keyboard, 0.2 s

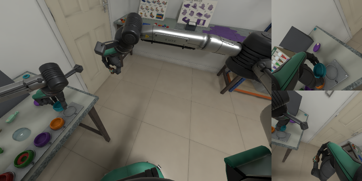R -95 300 373, 0 100 0, -75 0 66, 9, tips 17 29 106, 18 63 108, 6 44 66, -10 41 58, -21 41 53. L -337 407 260, -7 99 -14, 92 0 -40, 48, tips 15 -14 125, 24 -78 125, 6 -77 125, -10 -42 59, -22 -41 53. Base. Head -14 42. Camera 490, 2 76 65, 100 -3 0

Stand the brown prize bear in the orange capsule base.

R> x4 L> d6 f3 w8 e2 x15
